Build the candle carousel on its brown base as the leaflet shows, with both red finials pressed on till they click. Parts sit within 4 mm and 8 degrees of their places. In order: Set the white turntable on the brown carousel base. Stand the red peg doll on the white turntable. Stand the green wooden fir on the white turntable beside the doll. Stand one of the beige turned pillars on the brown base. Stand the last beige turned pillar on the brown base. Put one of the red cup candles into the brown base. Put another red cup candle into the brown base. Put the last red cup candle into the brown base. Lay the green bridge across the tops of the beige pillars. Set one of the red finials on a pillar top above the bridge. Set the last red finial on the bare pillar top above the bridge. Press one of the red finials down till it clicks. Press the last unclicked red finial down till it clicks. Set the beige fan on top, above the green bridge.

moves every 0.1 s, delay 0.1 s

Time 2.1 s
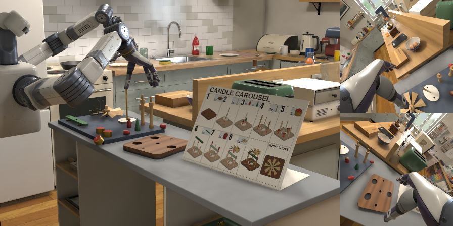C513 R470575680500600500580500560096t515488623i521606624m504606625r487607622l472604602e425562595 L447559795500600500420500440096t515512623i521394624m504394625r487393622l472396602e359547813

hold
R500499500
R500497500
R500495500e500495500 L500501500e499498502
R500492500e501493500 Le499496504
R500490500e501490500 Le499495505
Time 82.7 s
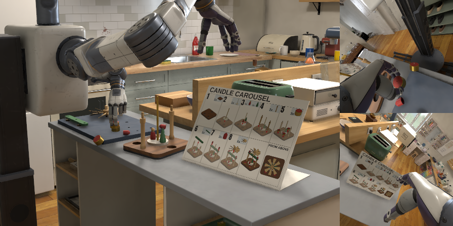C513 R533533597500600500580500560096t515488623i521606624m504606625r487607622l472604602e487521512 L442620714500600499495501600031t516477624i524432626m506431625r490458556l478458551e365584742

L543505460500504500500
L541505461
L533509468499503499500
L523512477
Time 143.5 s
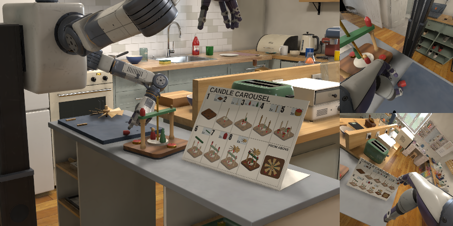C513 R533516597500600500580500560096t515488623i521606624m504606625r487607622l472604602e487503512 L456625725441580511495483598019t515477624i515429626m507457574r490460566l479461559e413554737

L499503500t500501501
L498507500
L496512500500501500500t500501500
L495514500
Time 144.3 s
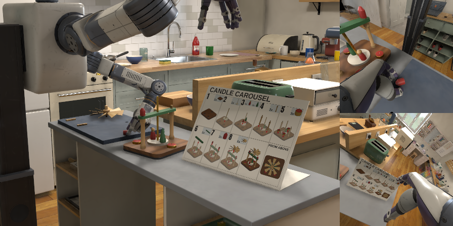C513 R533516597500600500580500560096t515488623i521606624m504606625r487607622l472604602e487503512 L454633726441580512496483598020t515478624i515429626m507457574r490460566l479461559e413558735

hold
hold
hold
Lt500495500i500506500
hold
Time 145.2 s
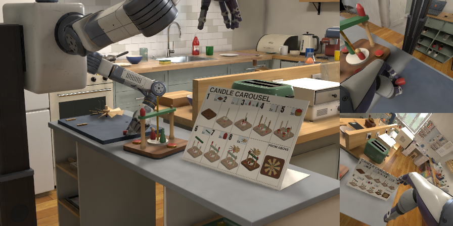C513 R533516597500600500580500560096t515488623i521606624m504606625r487607622l472604602e487503512 L454634726441580512496483598010t515471624i515435626m507457574r490460566l479461559e413558735

Lt500496500
Lt500496500
Lt500496500
Lt500497499i500505499m500500499
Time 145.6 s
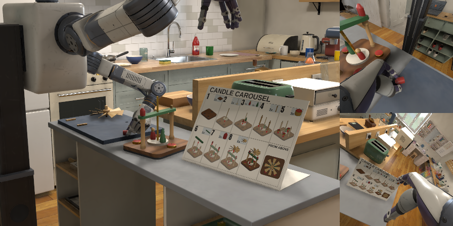C513 R533516597500600500580500560096t515488623i521606624m504606625r487607622l472604602e487503512 L454634726441580512496483598008t515468625i515434625m507457575r490460566l479461559e413558735

Lt500494498i501508498m500500497r500500498l500500498
Lr500500497
Lt500494498i501509498m500500497l501500497
Lt501493498i502510498m500500497r500500497
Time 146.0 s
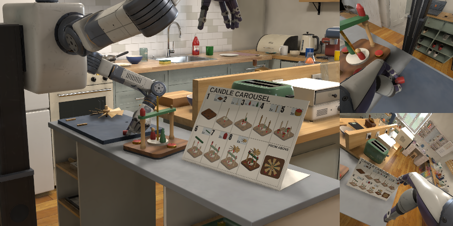C513 R533516597500600500580500560096t515488623i521606624m504606625r487607622l472604602e487503512 L454634726441580512496483598006t515467624i515435625m507457572r490460564l479461558e413558735

Lt501492498i502511497m500500497r500500497l501499498
Lt501491498i502512497m500500497r500500497l500500498
L499498501t501490497i502513496m500500497r500500497l500500498
L499494501t501489497i502514496m500500497r500500497l500500498
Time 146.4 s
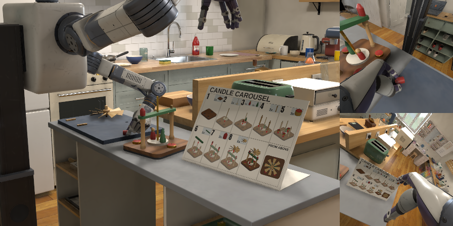C513 R533516597500600500580500560096t515488623i521606624m504606625r487607622l472604602e487503512 L454633726441580512496483598006t515467624i515436625m507456568r490460560l479461554e413558735

L500488500500500499500
L502481498500500497500m500500497r500499498l500499498e493487511
L505477497500500493500
L509475496500501487500
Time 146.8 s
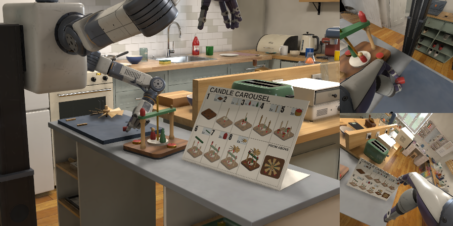C513 R533516597500600500580500560096t515488623i521606624m504606625r487607622l472604602e487503512 L455627726445583512495483598006t515467624i516437625m507456564r491459558l479460552e409554739

L511476495499501483500i501512496m500499499r499499499l500499499
L512476494499500481500
L513477494500500481500
L513478494500500481500t502488496m500499499r500499499
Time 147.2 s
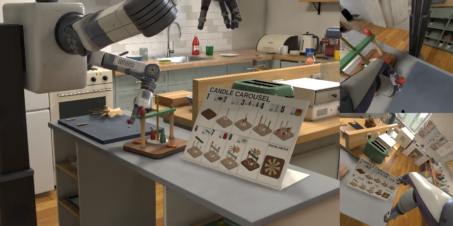C513 R533516597500600500580500560096t515488623i521606624m504606625r487607622l472604602e487503512 L459619723464592512493484598006t515467624i515437625m507455563r490458557l478459551e402551744

L514479493500501481500
L515480492499501480500
L516481492500501480500
L516483492500500480500
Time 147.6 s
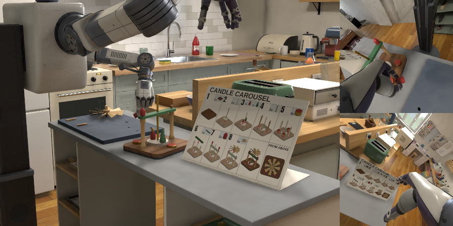C513 R533516597500600500580500560096t515488623i521606624m504606625r487607622l472604602e487503512 L467610720493599513490487599007t516467624i515437625m507455562r490458556l478459551e392547748

L517484492500500480500e485496505
L518486491500501480500
L519486491500501480500
L519487491500501481500
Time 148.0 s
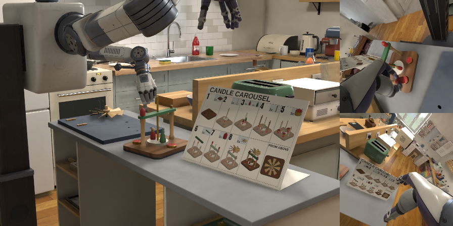C513 R533516597500600500580500560096t515488623i521606624m504606625r487607622l472604602e487503512 L475604717520597513487489599007t516467624i515437625m507455562r490458556l478459551e387547750

L519486492500500480500
L519487491500500480500
L519487491500501480500
L519487491501501480500
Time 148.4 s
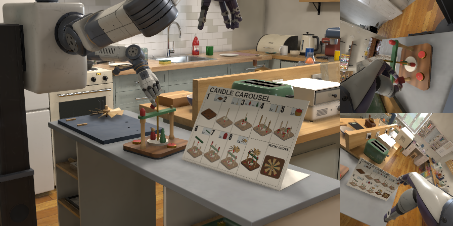C513 R533516597500600500580500560096t515488623i521606624m504606625r487607622l472604602e487503512 L484598713545588513485493599007t516467624i515437625m507455562r490458556l478459551e383549750

L520487491501501480500
L520488491501501480500
L520488491501501480500
L519488491501500480500
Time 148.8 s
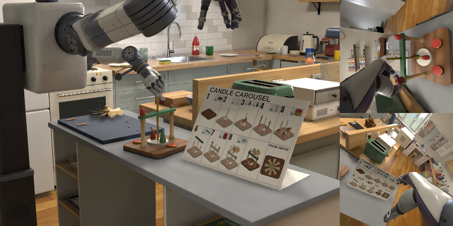C513 R533516597500600500580500560096t515488623i521606624m504606625r487607622l472604602e487503512 L492593710565575514485495599007t516467624i515437625m507455562r490458556l478459551e381552749

L517492492501500483500t500488496r500499499l500499500e498509497
L513500494500500487500
L508507496500500492500
L504511498500500496500
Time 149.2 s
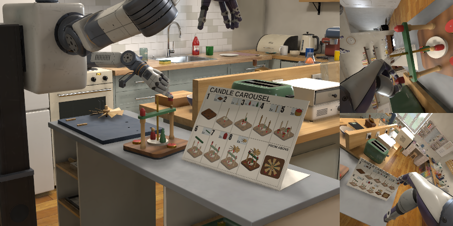C513 R533516597500600500580500560096t515488623i521606624m504606625r487607622l472604602e487503512 L499591707580559514484498599007t515467624i515437625m507455562r490457556l478458551e381557747

L501509500
hold
hold
hold
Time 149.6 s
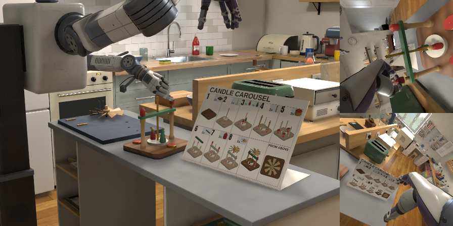C513 R533516597500600500580500560096t515488623i521606624m504606625r487607622l472604602e487503512 L499593707580558514484498599007t515467624i515437625m507455562r490457556l478458551e380558746

L500502500498500502500t501482494i503518494m500500501
L500504500497500503500t502479492i504521492
L501506500498500503500i504522492
L501507500
L500508500m500500499
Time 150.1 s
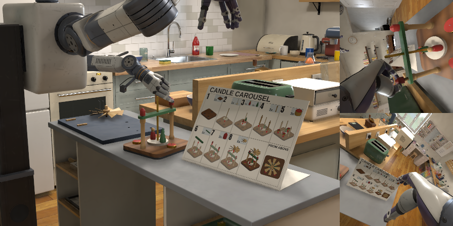C513 R533516597500600500580500560096t515488623i521606624m504606625r487607622l472604602e487503512 L499595707579561513484500599006t515466624i516437625m507455563r490457556l478458551e381559746

L500508500
L500506500
hold
hold
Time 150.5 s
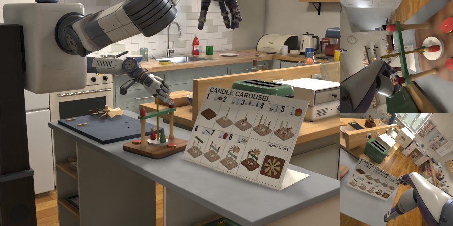C513 R533516597500600500580500560096t515488623i521606624m504606625r487607622l472604602e487503512 L499598707579561513484500599006t515466624i516437625m507455562r490457556l478458551e381560745

L500501500
hold
hold
hold
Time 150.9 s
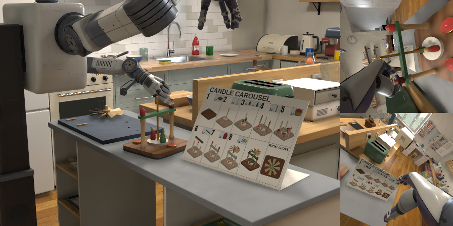C513 R533516597500600500580500560096t515488623i521606624m504606625r487607622l472604602e487503512 L499598707579561513484500599006t515466624i516437625m507455562r490457556l478458551e381560745

Lt502484495i502517494
Lt501495499i501506499
Lt500501500i500499500
Lt500503500i501497500
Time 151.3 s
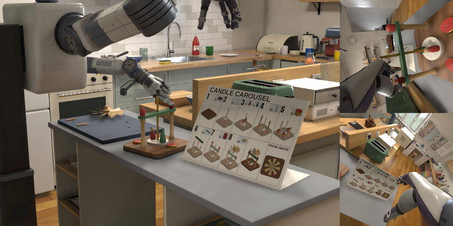C513 R533516597500600500580500560096t515488623i521606624m504606625r487607622l472604602e487503512 L499598707579561513484500599008t515468624i516436626m507455562r490457556l478458551e381560745

Lt500505500i500495500
Lt500509500i500493500m500501505r500502504l501502503
Lt500507500i499496500m500502507l500501503
Lm499501508r500502507l500501504
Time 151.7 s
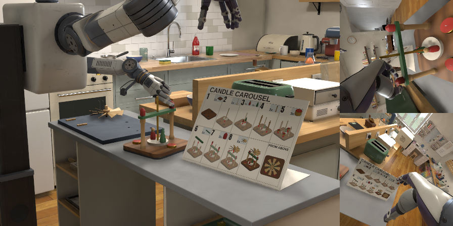C513 R533516597500600500580500560096t515488623i521606624m504606625r487607622l472604602e487503512 L499598707578561513484500599018t515476624i516429625m507456567r490459559l478459553e381560745

Lm499500506l500501502
Lm500500505r500500504l501502504
Lm500500502r500500502l501501504
Lm500500502r500500502
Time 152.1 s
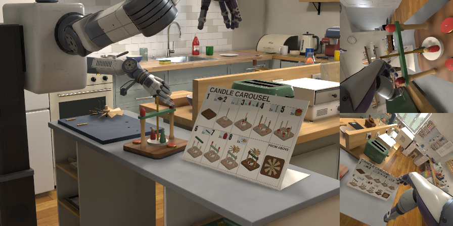C513 R533516597500600500580500560096t515488623i521606624m504606625r487607622l472604602e487503512 L499598707578561513484500599019t515477624i515429625m506457573r490459564l479461558e381560745

Lr500500502
Ll500500501
L499498500
L497495499
L495490499
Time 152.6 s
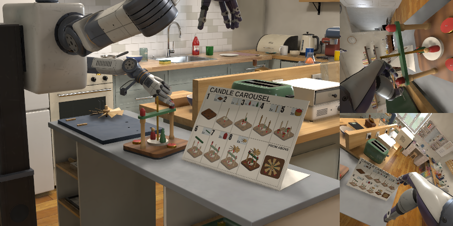C513 R533516597500600500580500560096t515488623i521606624m504606625r487607622l472604602e487503512 L499597707578561513484500599019t515477624i515429625m506457574r490459566l479461559e381560745

L492484498499500501500
L492481498498499503500
L495483497496498506500
L500488497493497510500
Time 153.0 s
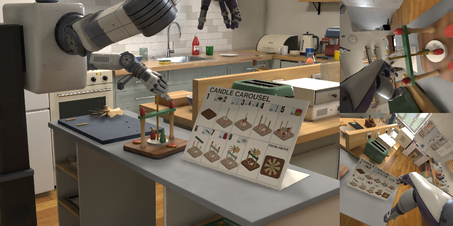C513 R533516597500600500580500560096t515488623i521606624m504606625r487607622l472604602e487503512 L496592707577563512483501599019t515477624i515429625m506457574r490459566l479461560e379557747

L505491496490497513500e516490502
L507494496488496514500
L507495497488496514500
L506496496488496513500
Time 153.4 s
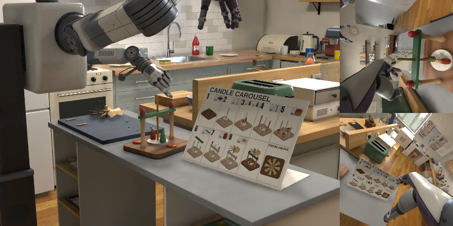C513 R533516597500600500580500560096t515488623i521606624m504606625r487607622l472604602e487503512 L497589705562578505477513596019t515477624i515429625m506457574r490459566l479461560e386554747

L506495497487495513500
L506495497487495513500
L507495498487496512500
L507496497486496511500
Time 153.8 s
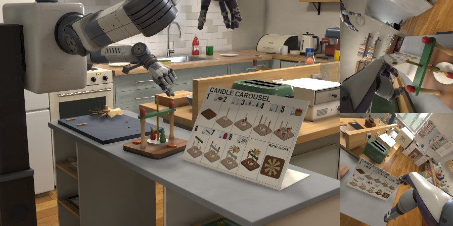C513 R532516597500600500580500560096t515488623i521606624m504606625r487607622l472604602e487503512 L499587703548588494468524591019t515477624i515429625m506457574r490459566l479461560e392553746

L506497497485496511500
L505497497485496511500
L505496498485496510500e510501496
L506496498485496509500e509501496
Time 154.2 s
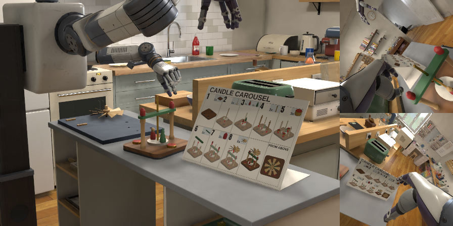C513 R533516597500600500580500560096t515488623i521606624m504606625r487607622l472604602e487503512 L501586701535591477458537583019t515477624i515429625m506457574r490459566l479461560e397554744

L506497498485496509500
L505498498488496507500
L503499499491497505500
L501499499495499503500
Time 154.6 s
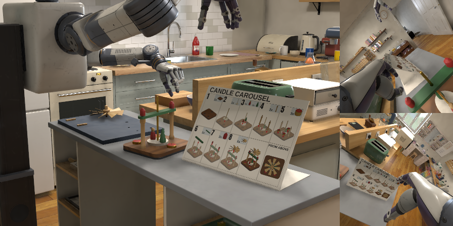C513 R533516597500600500580500560096t515488623i521606624m504606625r487607622l472604602e487503512 L503585700528589463450546573019t515477624i515429625m506457574r490459566l479461560e399556743

hold
hold
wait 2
Lt515495501i500489500m500501504r500501501
Lt540475493i500468497m498491530r500502515l500501506
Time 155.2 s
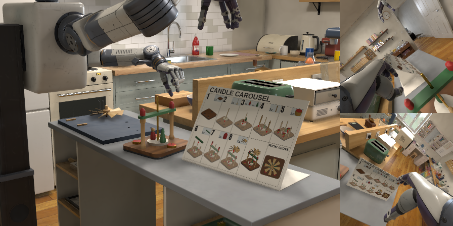C513 R533516597500600500580500560096t515488623i521606624m504606625r487607622l472604602e487503512 L503585700527588462450547573019t515477624i515429625m506457574r490459566l479461560e400556742

Lt550455477i507442483m497449551r496477547l497492530
Lt536440461i508442473m498404532r493425548l487458544
Lt502440455i509464479m500406500r492396512l480425523
Li506487490r496420484l482430498
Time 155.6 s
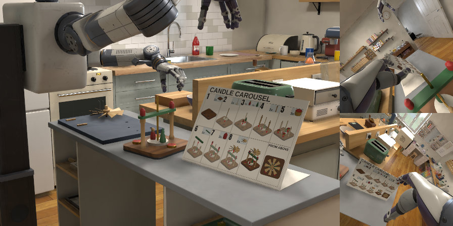C513 R533516597500600500580500560096t515488623i521606624m504606625r487607622l472604602e487503512 L503585700527589462450547573034t573425595i522366606m503385626r484414622l470439601e400556742

Lt488484488i504494494l494457482
Lt492496499m500491491r500492492l501486490
L500501500r500497497l501494494
L500504500i500499498
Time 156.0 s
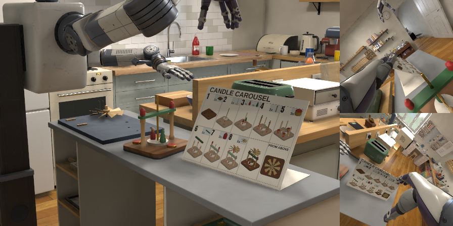C513 R533516597500600500580500560096t515488623i521606624m504606625r487607622l472604602e487503512 L503585700527588462450547573030t557397575i527357597m504349605r482356599l460380588e400556742

L500509500i500499498
L500518500t500499499i500500499l500499499
L500525500
L500531500i500501501
